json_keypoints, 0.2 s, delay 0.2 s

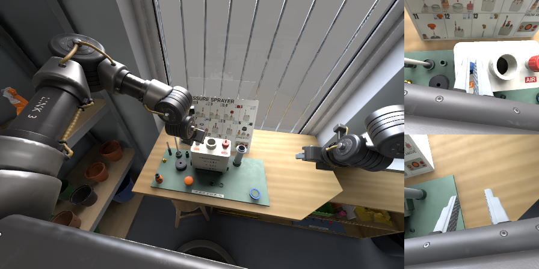R 499 -320 232, 52 0 -86, 0 -100 0, 42. L 544 110 207, 53 -14 -83, -25 -97 0, 8. Base. Camera 129 14 686, 67 12 -73, 18 -98 0
{"right": {"points": [437.1, -320.6, 334.7, 499.3, -289.3, 232.1, 499.1, -351.5, 231.9]}, "left": {"points": [480.0, 126.0, 307.2, 540.8, 96.3, 207.1, 547.6, 123.2, 207.1]}, "base": [0.0, 0.0, 0.000]}

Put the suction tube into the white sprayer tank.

{"right": {"points": [437.1, -320.7, 334.6, 499.3, -289.3, 232.0, 499.2, -351.5, 231.8]}, "left": {"points": [480.3, 126.1, 307.3, 539.3, 89.6, 207.2, 549.5, 130.1, 207.2]}}
